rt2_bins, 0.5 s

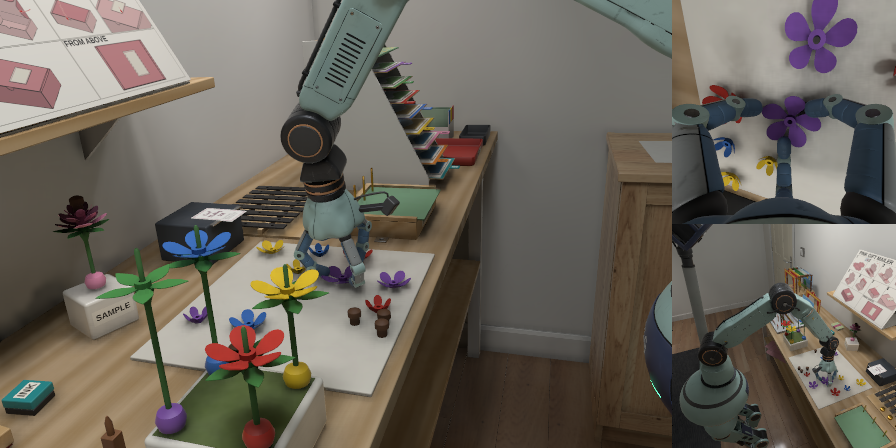R 496 -146 817, -7 -21 -97, 32 92 -22, 52, tips 0 -35 137, 29 17 135, -29 17 135. Base. Camera 191 677 1236, 34 -87 -36, -94 -33 -7

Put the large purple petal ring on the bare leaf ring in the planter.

0 128 128 126 128 128 128 173 128 128 128 126 127 128 129 127 128 128 128 128
